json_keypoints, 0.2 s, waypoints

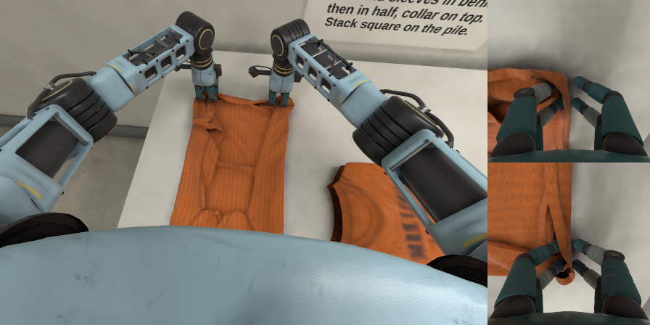R 593 -50 825, 7 0 -100, 100 1 7, 11, tips 19 -14 130, 19 14 130, -19 13 131, -19 -14 131. L 593 166 825, 7 0 -100, 100 0 7, 11, tips 19 14 130, 19 -13 130, -19 -13 131, -19 12 130. Base. Head 6 66. Camera 114 7 1391, 40 4 -91, 10 -99 0
{"right": {"points": [584.2, -50.5, 944.5, 576.9, -50.5, 823.7, 608.1, -50.3, 825.8], "thumb": [18.6, -13.6, 130.3], "index": [18.6, 13.8, 130.2], "middle": [-18.6, 12.5, 130.6], "ring": [-18.6, -14.4, 130.9]}, "left": {"points": [584.5, 165.3, 945.2, 608.4, 165.6, 826.6, 577.4, 165.5, 824.4], "thumb": [19.0, 14.3, 130.3], "index": [18.6, -13.0, 130.2], "middle": [-18.6, -12.8, 130.7], "ring": [-18.6, 12.5, 130.0]}, "base": [0.0, 0.0, 0.000], "head": [0.101, 1.151]}

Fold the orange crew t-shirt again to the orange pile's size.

{"right": {"points": [592.8, -50.6, 943.4, 575.1, -50.5, 821.5, 630.5, -50.2, 826.1], "thumb": [18.6, -26.4, 131.2], "index": [18.6, 25.5, 131.1], "middle": [-18.6, 27.0, 130.9], "ring": [-18.6, -26.5, 131.2]}, "left": {"points": [592.5, 165.1, 944.2, 630.7, 165.5, 827.0, 574.5, 165.4, 822.2], "thumb": [19.0, 26.2, 130.8], "index": [18.6, -26.2, 131.0], "middle": [-18.6, -26.1, 130.7], "ring": [-18.6, 26.0, 130.6]}, "base": [0.6, -0.1, 0.000], "head": [0.101, 1.150]}
